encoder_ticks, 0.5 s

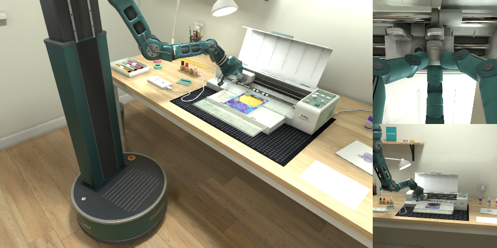R joints -51 20 73 -24 -50 -57, 449 475 105, 23 83 -52, -77 48 42, 8, tips 0 -17 152, 13 8 152, -4 3 151. Torso joints 702. Base. Camera 834 -736 626, -41 72 -56, 86 51 3
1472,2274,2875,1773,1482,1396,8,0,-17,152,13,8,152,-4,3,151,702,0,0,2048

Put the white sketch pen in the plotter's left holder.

1473,2276,2863,1769,1492,1401,6,0,-18,152,14,8,152,-5,3,151,702,0,0,2048
